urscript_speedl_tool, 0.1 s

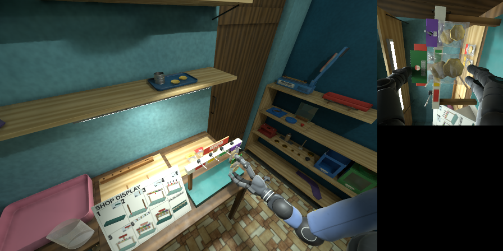R 256 660 474, -54 5 84, 2 100 -4, 128, tips 0 -77 177, 15 73 178, -15 73 178. Base. Head -11 37. Camera 910, 0 61 79, 100 1 0

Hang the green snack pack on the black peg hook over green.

speedl(in_tool([0.004, 0.006, 0.072, 0.00, 0.00, 0.00]), a=5)
rq_move(66)
set_thumb([0.000, 0.000, 0.000])
set_index([0.000, 0.000, 0.000])
set_middle([0.000, 0.000, 0.000])
set_base([0.000, 0.000, 0.00])
set_head([0.00, 0.00])
